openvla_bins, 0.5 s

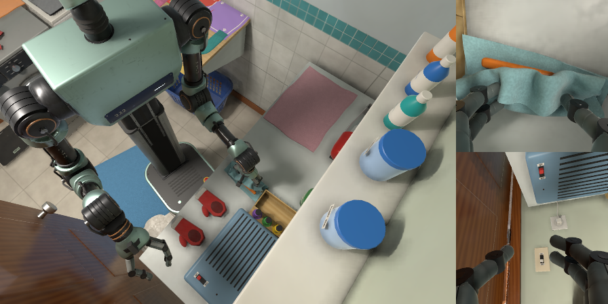R -203 332 752, 50 78 38, 76 -60 24, 45, tips 0 -32 145, 12 31 146, -12 30 146. L 88 112 1177, 7 35 93, -84 -49 25, 73, tips 0 45 146, 12 -46 147, -12 -44 147. Base. Camera 2033, 0 -37 -93

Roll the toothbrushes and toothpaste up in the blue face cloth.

128 128 128 128 128 128 92 128 128 128 128 128 128 128 128 128 134 130 127 128 128 128 207 128 134 128 128 128 128 128 128 128 128 128 128
